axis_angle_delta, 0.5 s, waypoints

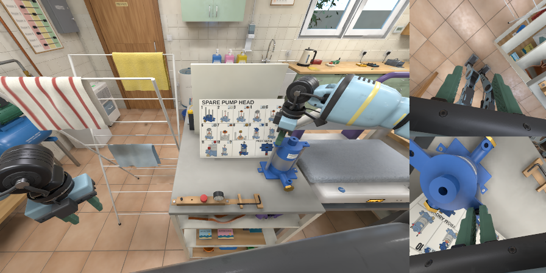R 471 -366 195, 0 0 -100, -76 65 0, 8. L 319 297 141, 1 -1 -100, 48 -88 1, 48. Base. Head -8 40. Camera 103 -13 567, 76 -11 -64, -15 -99 0

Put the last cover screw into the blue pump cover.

right position: 0.0 0.1 0.0; rotation: -0.70 0.23 0.68 0.1; gripper: 2.2
left position: 0.0 0.0 0.0; rotation: -0.94 -0.25 -0.23 0.1
base: 0.0 0.0 0.0
